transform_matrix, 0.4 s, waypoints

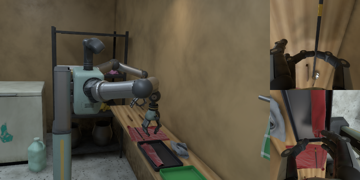R 413 -291 117, 0 0 -100, -100 -2 0, 34, tips 0 -27 145, 23 25 147, 0 25 147, -23 25 147. L 580 430 51, -8 0 -100, 100 -3 -8, 2, tips 0 12 128, 23 -82 143, 0 -7 130, -23 -83 143. Base. Camera -113 -1521 691, 30 93 -23, 95 -30 6
right matrix: 0.017 -1.000 -0.002 0.413 -1.000 -0.017 -0.002 -0.291 0.002 0.002 -1.000 0.117; gripper: 0.034; thumb: 0.000 -0.027 0.145; index: 0.023 0.025 0.147; middle: 0.000 0.025 0.147; ring: -0.023 0.025 0.147
left matrix: 0.029 0.997 -0.077 0.580 1.000 -0.030 -0.002 0.430 -0.004 -0.077 -0.997 0.051; gripper: 0.002; thumb: 0.000 0.012 0.128; index: 0.023 -0.082 0.143; middle: 0.000 -0.007 0.130; ring: -0.023 -0.083 0.143
base: 0.000 0.000 0.000

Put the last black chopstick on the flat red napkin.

right gripper: 0.035
left matrix: 0.021 0.997 -0.077 0.536 1.000 -0.021 -0.009 0.287 -0.010 -0.077 -0.997 0.064; gripper: 0.000; thumb: 0.000 0.009 0.127; middle: 0.000 -0.003 0.128
